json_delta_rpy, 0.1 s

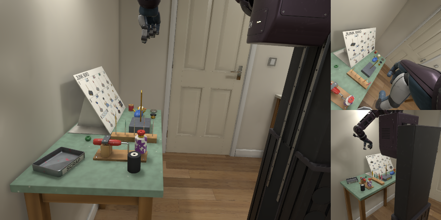R 440 -39 408, 0 0 -100, 8 -100 0, 24, tips 13 14 90, 13 65 92, 5 37 62, -8 34 56, -18 32 50. Base. Camera 338 602 400, 3 -95 -30, -100 -5 7

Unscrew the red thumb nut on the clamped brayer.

{"arm": {"position": {"x": -0.5, "y": 0.1, "z": -0.2}}}
